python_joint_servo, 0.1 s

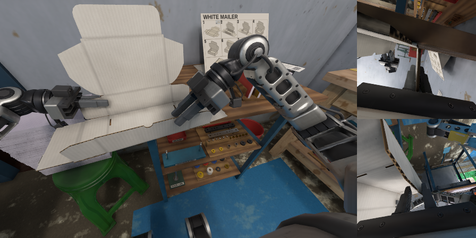R joints 54 47 -33 124 -75 84 -22, 353 -83 902, -1 73 -68, -100 -1 1, 25. L joints 53 47 -43 85 137 -69 110, 495 126 896, 1 -98 -18, 100 1 -1, 7. Torso joints 231. Base. Head -15 42. Camera 121 -22 1111, 72 -19 -67, -26 -97 0
right.servo_j([0.951, 0.821, -0.579, 2.157, -1.315, 1.458, -0.387])
right.gripper.move(0.025)
left.servo_j([0.932, 0.823, -0.755, 1.485, 2.384, -1.200, 1.926])
left.gripper.move(0.007)
torso.move(0.231)
base.move(0.000, 0.000, 0.000)
head.move(-0.260, 0.733)

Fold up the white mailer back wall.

right.servo_j([1.066, 0.685, -0.693, 2.070, -1.417, 1.495, -0.319])
right.gripper.move(0.030)
left.servo_j([0.931, 0.819, -0.757, 1.484, 2.384, -1.204, 1.922])
left.gripper.move(0.008)
